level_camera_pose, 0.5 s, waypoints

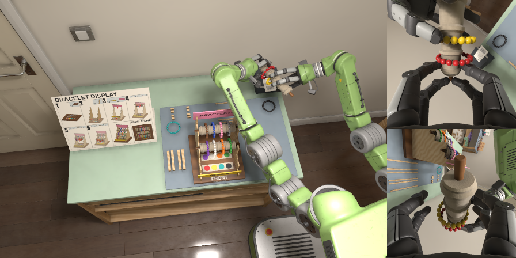R 342 1108 713, -89 45 -8, -41 -87 -29, 89, tips 19 -53 147, 18 52 147, -18 53 147, -18 -53 147. L 288 1095 781, 69 51 51, -41 86 -31, 29, tips 19 21 147, 18 -24 146, -18 -10 144, -18 8 144. Base. Camera 1474, 1 91 42, 100 -1 0
R586777428411545492459413471089t500500500i500500500m500500500r500500500 L572774445569551551459586469029t500500500i500500500m500500500r500500500 B500500500

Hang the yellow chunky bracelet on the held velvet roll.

R590775429411545492459413471090 L572773445569550552459586470014t500476489i500533485m500515493r500488494
